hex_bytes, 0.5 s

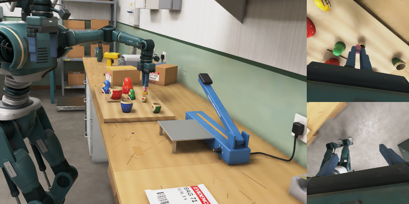R -339 151 967, 0 100 0, -17 0 -99, 110. L -24 375 1589, 0 100 0, 57 0 -82, 12. Base. Camera 1373, 2 28 96, 100 -5 0

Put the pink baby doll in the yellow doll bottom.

8008008008008008000007878BB814800800800ED1800800800
